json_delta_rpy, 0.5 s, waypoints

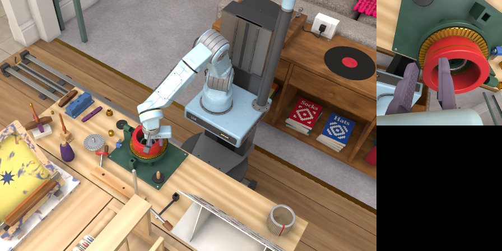R 533 -18 162, -1 0 -100, 66 -75 0, 30. Base. Camera 1235 607 1423, -53 -35 -77, -58 81 4

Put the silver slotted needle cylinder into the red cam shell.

{"arm": {"position": {"x": -20.4, "y": 193.9, "z": 1.8}, "rotation": {"roll": -0.3, "pitch": -0.1, "yaw": -9.4}}, "base": {"forward": 0.0, "left": -0.1, "turn_left": 0.0}}
